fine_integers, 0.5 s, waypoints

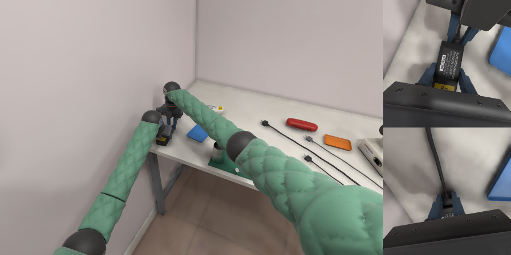R 996 -173 820, -16 10 -98, -55 -84 0, 22. L 936 -123 821, 42 -28 -86, -55 -84 0, 52. Camera 149 -27 1540, 73 -22 -65, -29 -96 0
99615,-17309,81969,-29502,8791,2767,2162,93551,-12287,82094,27752,-8306,7477,5190

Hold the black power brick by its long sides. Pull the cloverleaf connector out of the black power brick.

102090,-19048,82113,-29507,8891,2419,7,93238,-12112,82080,27750,-8427,7395,4171
